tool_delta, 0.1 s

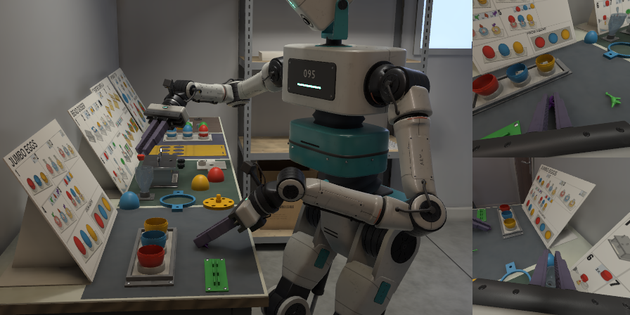R -265 371 1567, -40 57 -71, -87 0 49, 15. L -77 508 1226, -77 60 21, 27 0 96, 13. Base. Camera 1325, 0 24 97, 100 -1 0

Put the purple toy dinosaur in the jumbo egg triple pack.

L511500492500500500498 B500500500
